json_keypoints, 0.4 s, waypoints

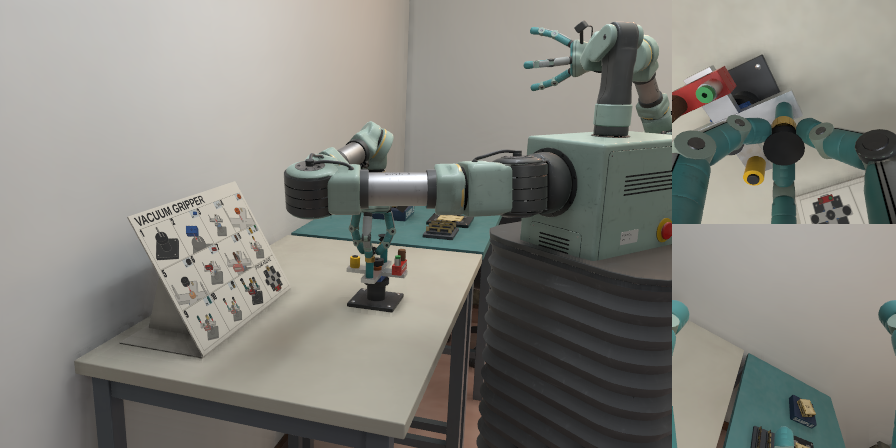R 423 -218 561, 82 57 -7, 58 -81 12, 142, tips 0 -82 147, 71 41 147, -71 41 147. L 387 295 147, 0 0 -100, -72 70 0, 23, tips 0 19 146, 17 -10 146, -17 -10 146. Base. Camera -740 1062 538, 83 -50 -24, -51 -86 1
{"right": {"points": [325.3, -286.4, 569.7, 376.5, -152.2, 551.3, 470.1, -283.0, 571.2], "thumb": [0.0, -81.8, 146.7], "index": [70.7, 40.8, 146.7], "middle": [-70.7, 40.8, 146.7]}, "left": {"points": [387.4, 294.3, 266.9, 371.5, 309.5, 147.0, 402.2, 279.5, 146.8], "thumb": [0.0, 19.3, 146.3], "index": [16.7, -9.8, 146.2], "middle": [-17.1, -10.0, 146.3]}, "base": [0.0, 0.0, 0.000]}

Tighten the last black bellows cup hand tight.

{"right": {"points": [325.6, -286.3, 569.8, 376.7, -152.1, 551.3, 470.3, -282.9, 571.0]}, "left": {"points": [388.2, 294.0, 266.8, 391.5, 308.2, 146.8, 384.4, 281.0, 146.7], "thumb": [0.0, 6.2, 140.2], "index": [0.8, -1.0, 137.2], "middle": [0.0, -0.3, 137.1]}, "base": [0.1, 0.0, 0.000]}
